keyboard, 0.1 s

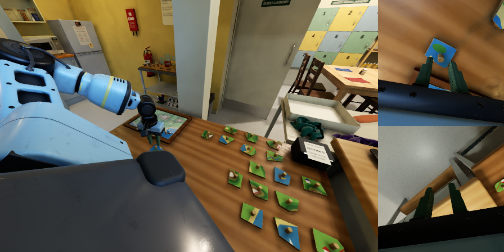R 426 271 -237, 0 100 0, -56 0 83, 30. L -173 456 453, 0 100 1, -97 0 24, 31. Base. Head 56 38. Camera 512, 0 61 79, 100 0 0

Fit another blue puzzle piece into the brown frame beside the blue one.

L> f8
